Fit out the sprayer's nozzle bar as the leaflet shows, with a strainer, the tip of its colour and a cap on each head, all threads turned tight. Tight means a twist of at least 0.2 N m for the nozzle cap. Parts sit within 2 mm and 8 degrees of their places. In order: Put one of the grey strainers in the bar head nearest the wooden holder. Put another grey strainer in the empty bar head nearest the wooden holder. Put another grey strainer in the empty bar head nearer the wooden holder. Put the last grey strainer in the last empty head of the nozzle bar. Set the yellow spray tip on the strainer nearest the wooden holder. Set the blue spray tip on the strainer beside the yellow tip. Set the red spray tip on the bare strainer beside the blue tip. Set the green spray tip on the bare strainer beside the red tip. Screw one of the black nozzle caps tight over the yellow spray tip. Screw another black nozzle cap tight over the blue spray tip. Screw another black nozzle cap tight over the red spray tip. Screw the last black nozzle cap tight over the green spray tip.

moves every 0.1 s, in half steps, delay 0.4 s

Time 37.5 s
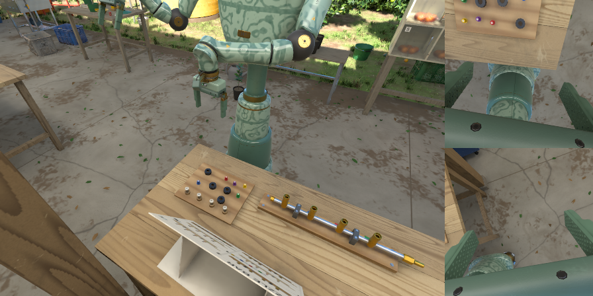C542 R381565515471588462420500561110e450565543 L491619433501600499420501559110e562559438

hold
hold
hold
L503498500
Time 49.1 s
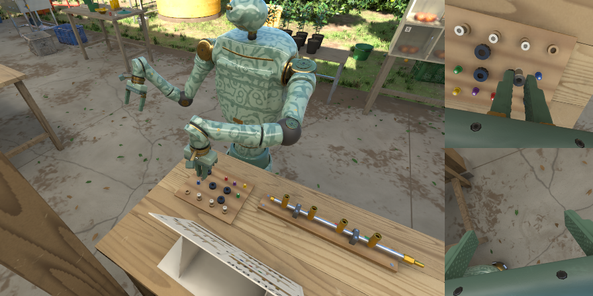C542 R381664515471588462420500561110e447667543 L485662391499600499413500549015e557615399

L610502477
L610502477
L607502477
L607500477e596496525
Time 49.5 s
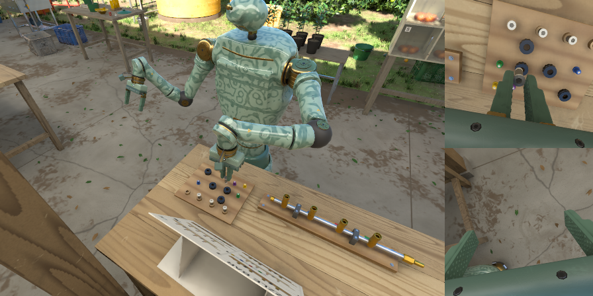C542 R381664515471588462420500561110e447667543 L508660386499600500413500549015e580613394

L607502477
L603506478
L593508480
L572508484
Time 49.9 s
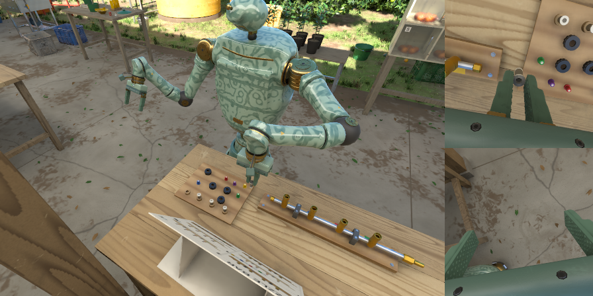C542 R381664515471588462420500561110e447667543 L531660381499600500413500549015e602612397

L551508489
L525506494
hold
hold
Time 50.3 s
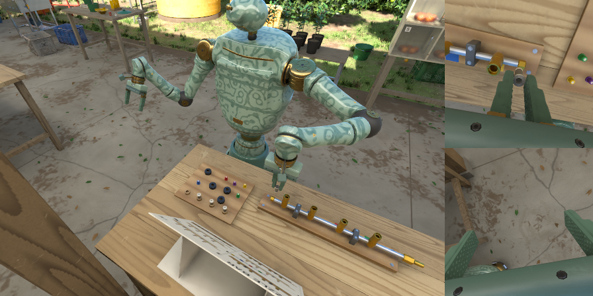C542 R381663515471588462420500561110e447667543 L553661377500600500413500549015e620610404

hold
L504504504
L509508506
L509514506
L506516503
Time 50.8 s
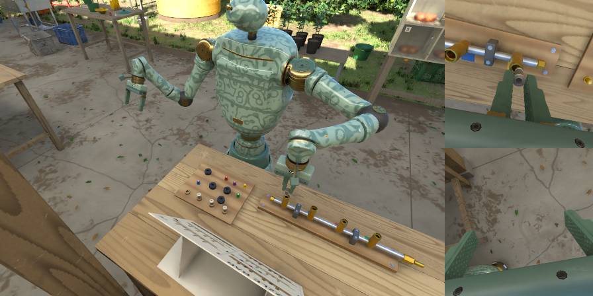C542 R381664515471588462420500561110e447667543 L560663375500600500413500549015e625608407

L501520501
L501522501
L500522500
L500522500
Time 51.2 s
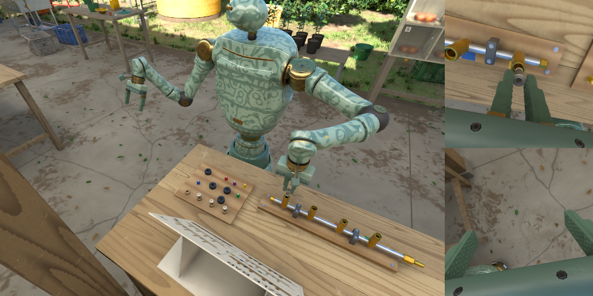C542 R381664515471588462420500561110e447667543 L561664376500600500413500549015e626609407

L500520503
L501514501
L500506500
L500502500
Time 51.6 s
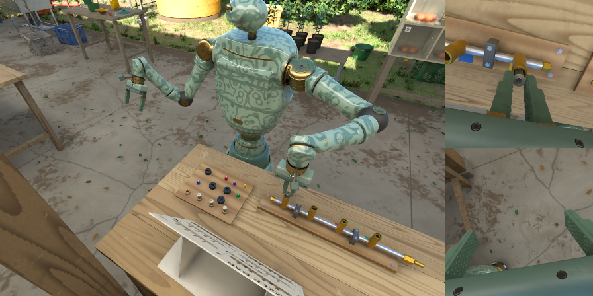C542 R381664515471588462420500561110e447667543 L561669376500600500413500549015e626610408

hold
hold
L501498501500502500509
hold
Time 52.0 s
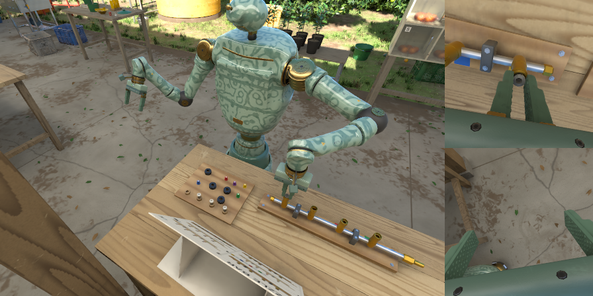C542 R381664515471588462420500561110e447667543 L561672376500600500413500549015e626611408

L500500500500500500500
L500500500
L500496500
L501478501
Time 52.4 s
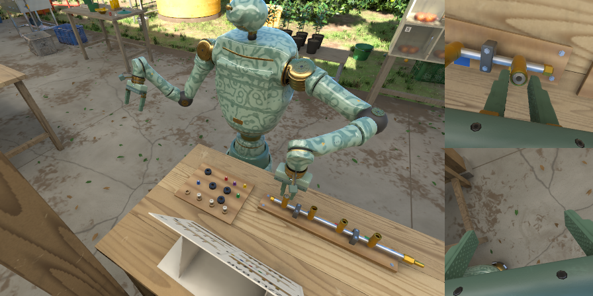C542 R381664515471588462420500561110e447667543 L561672377500600500413500550024e626611408

L496460501
L469454506
L436460510
L414474513
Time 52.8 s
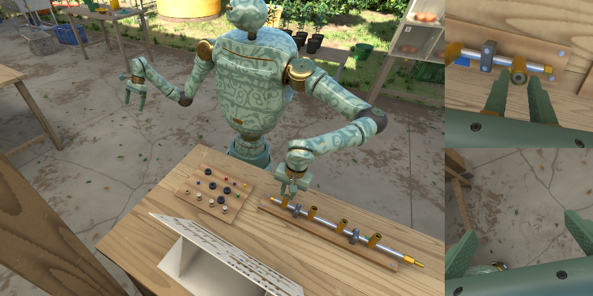C542 R381664515471588462420500561110e447667543 L561672376500600500413500550024e626611408

L401488515500500500504
L398496517
L398498517
L398498517
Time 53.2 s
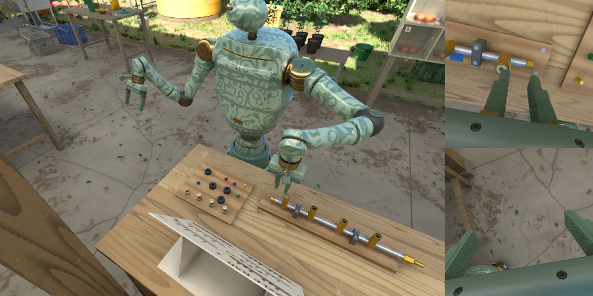C542 R381664515471588462420500561110e447667543 L552663378500600500413500549024e621610405

L400500516
L400500516
L400504516
L400512516
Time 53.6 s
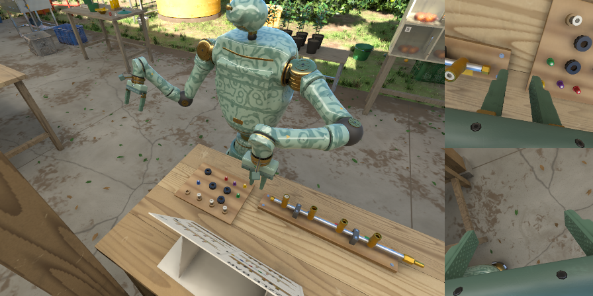C542 R381664515471588462420500561110e447667543 L530662381500600500413500549028e602614397

L402524516
L408538516
L415552514
L424558512
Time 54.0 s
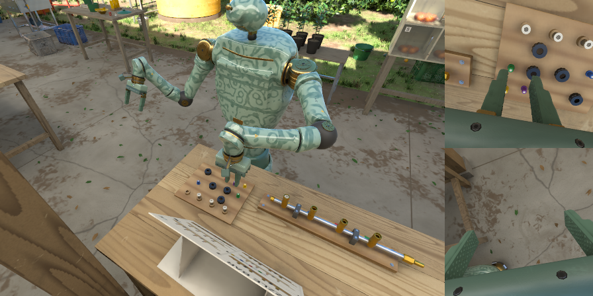C542 R381664515471588462420500561110e447667543 L508663384501600500413500549028e581615394

L434558510
L449546509
L466532506
L484516501
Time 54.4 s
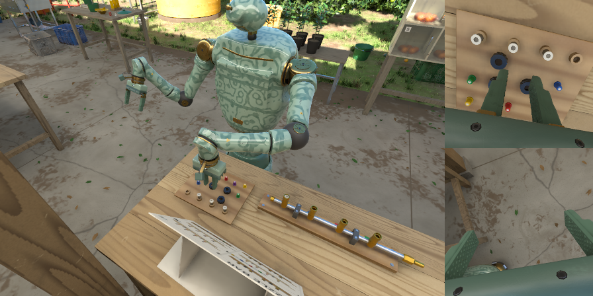C542 R381664515471588462420500561110e447667543 L489672387501600501413500549028e561619398

hold
hold
hold
L501510499
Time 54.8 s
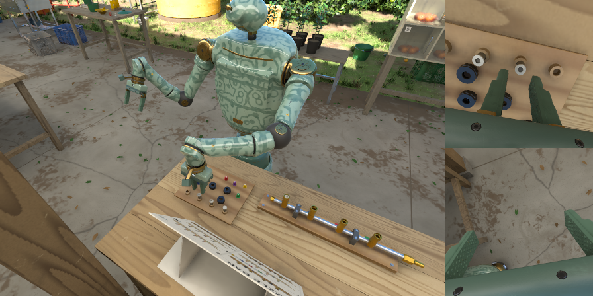C542 R381664515471588462420500561110e447667543 L479681388501600500413500549028e549623404

L500520500
L500526500
L500524500
L501518501
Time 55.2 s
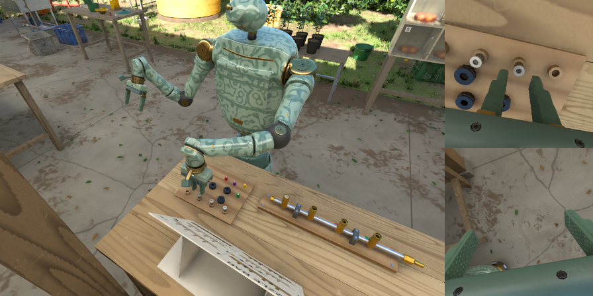C542 R381664515471588462420500561110e447667543 L479682388500600500413500550028e549624405

L501510501
L500504500
hold
hold
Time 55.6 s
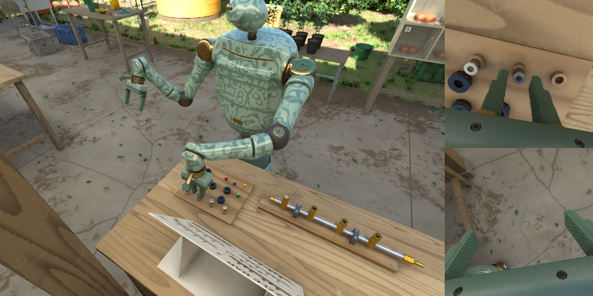C542 R381664515471588462420500561110e447667543 L479687388500600500413500549028e548626406

L501498501500500500484
hold
hold
hold
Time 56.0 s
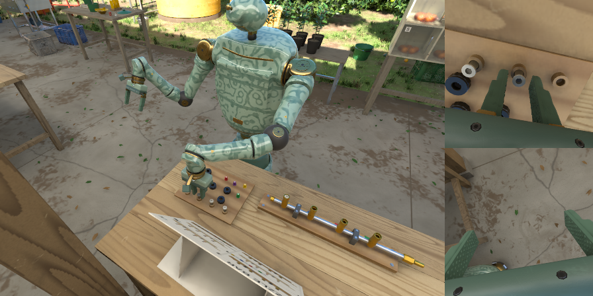C542 R381664515471588462420500561110e447667543 L478688388500600500413500550028e548627406

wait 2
L500482500
L503460500
L514438497
L528424494
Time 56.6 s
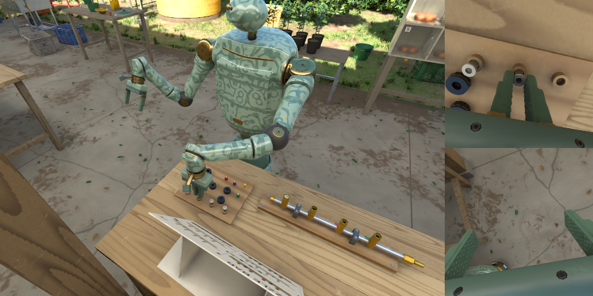C542 R381664515471588462420500561110e447667543 L479688388500600500413500550015e548627406

L549418487
L569424481
L585438477e582476469
L595454476
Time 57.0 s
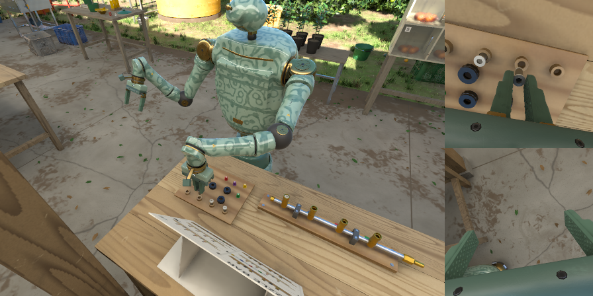C542 R381664515471588462420500561110e447667543 L480678388500600500413500550015e550624404

L600470476
L605480474
L606492473
L606498473
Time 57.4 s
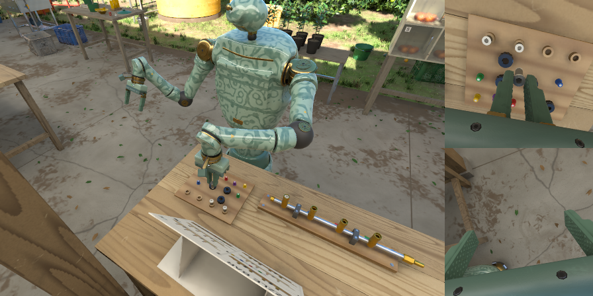C542 R381664515471588462420500561110e447667544 L495663384499600500413500550015e564617397

L606500473
L606500473
L606500473
L606500473
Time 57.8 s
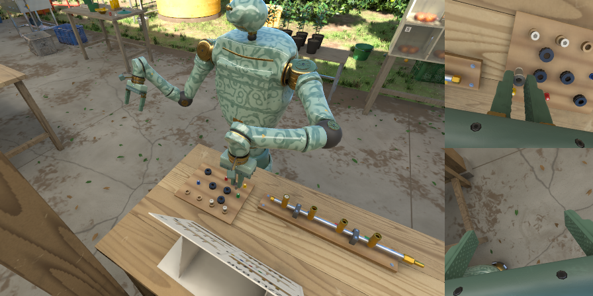C542 R381664515471588462420500561110e446668544 L517660378499600500413500550015e585614394

L605500474
L605500474
L605500474
L603502473
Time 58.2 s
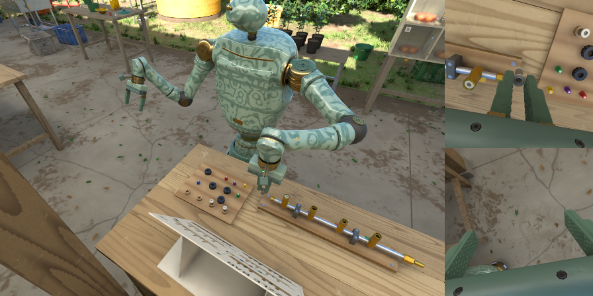C542 R381664515471588462420500561110e446668544 L540660373500600500413500550015e605612398

L599506474
L590508477
L571508483
L548508489
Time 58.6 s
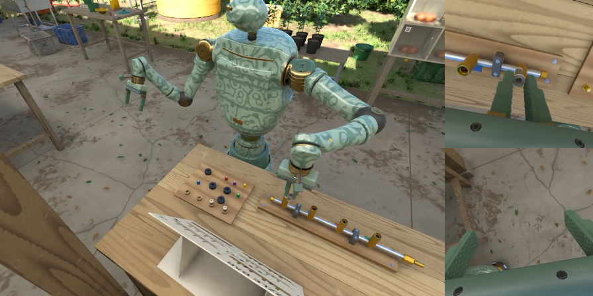C542 R381664515471588462420500561110e446668544 L563660367500600500413500550015e622609405

L524504496
L507500499
hold
hold
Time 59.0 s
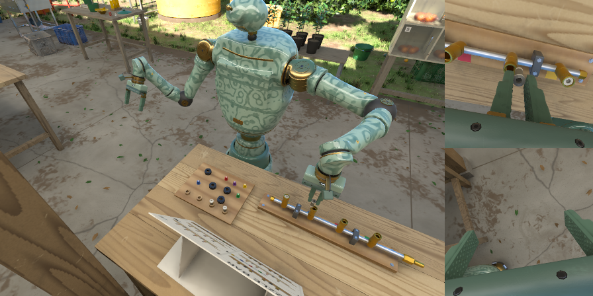C542 R381663515471588462420500561110e446668544 L580662363500600500413500550015e632605412

L503504506
L506510508
L506516508
L503518506
L501520504
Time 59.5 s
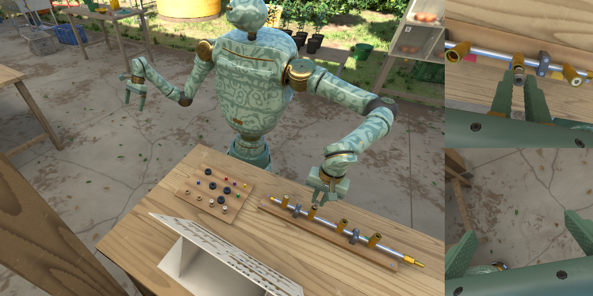C542 R381664515471588462420500561110e446668544 L582662362500600500413500549015e633604413

L501522501
L501524501
L500522500
L500518500
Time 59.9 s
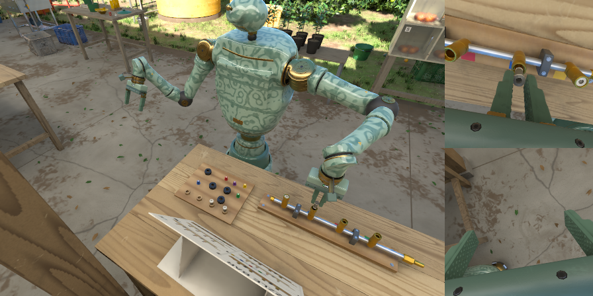C542 R381664515471588462420500561110e446668544 L583665364500600500413500549015e634604414

L499514501
hold
hold
hold
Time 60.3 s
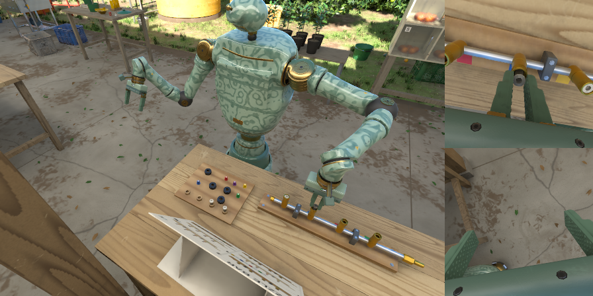C542 R381664515471588462420500561110e446668544 L583671364500600500413500549015e634605414

hold
hold
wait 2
L501498501500500500509
hold
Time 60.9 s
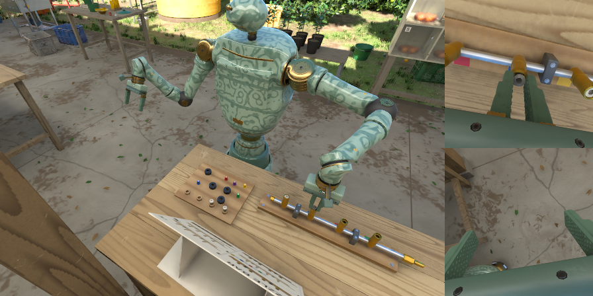C542 R381664515471588462420500561110e446668544 L583672364500600500413500549015e634606413

hold
hold
L500488500
L500466500
L479452504
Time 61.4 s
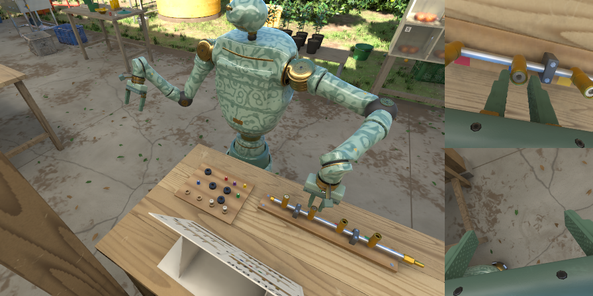C542 R381664515471588462420500561110e446668544 L583672364500600500413500549024e634605414

L441456512
L410470517
L395484520
L391494522500500500504
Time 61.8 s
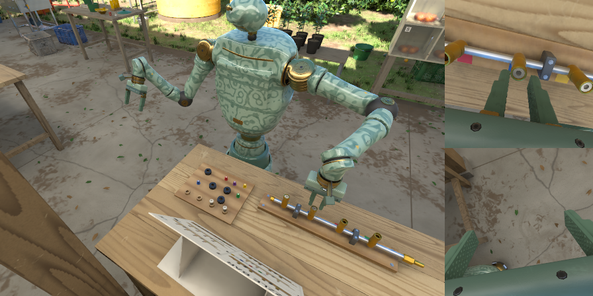C542 R381663515471588462420500561110e446668544 L581666364500600500413500549024e634605413

L391500522
L391500522
L391498522
L391498522
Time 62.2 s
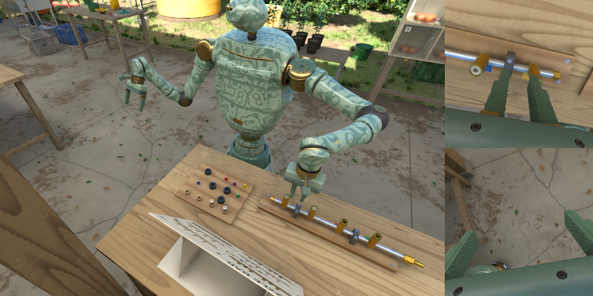C542 R381664515471588462420500561110e446668544 L563662368500600500413500549024e626608407

L393500523
L393504523
L393512523
L394526522
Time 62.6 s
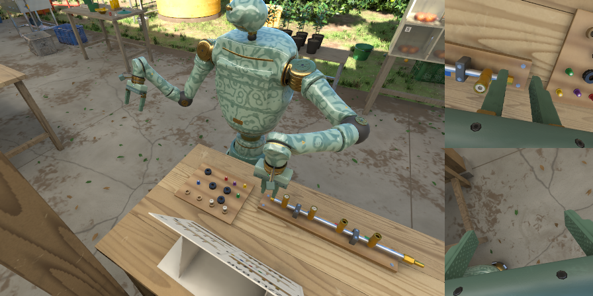C542 R381664515471588462420500561110e446668544 L539662372500600500413500549028e608613399

L401542520
L411556519
L418564517500500503500
L434558513e435540526
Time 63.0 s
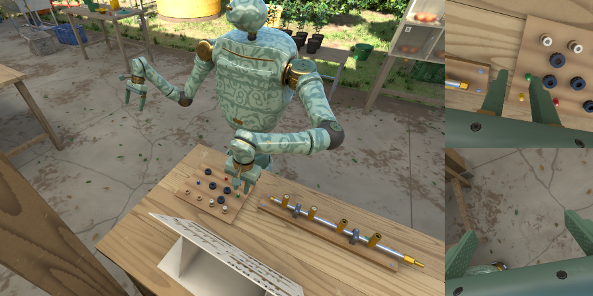C542 R381664515471588462420500561110e446668544 L516664376501600500413500549028e587616395

L453544510
L473526507
L490512501
hold
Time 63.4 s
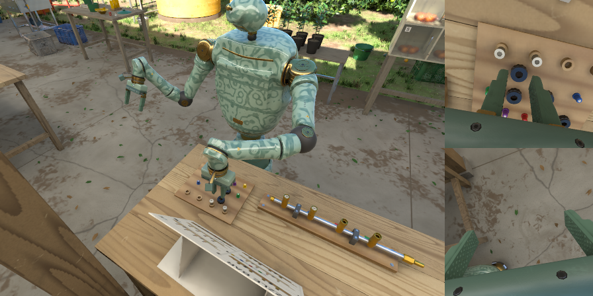C542 R381664515471588462420500561110e446668544 L497676380501600501413500549028e568622397

hold
hold
hold
L500510500
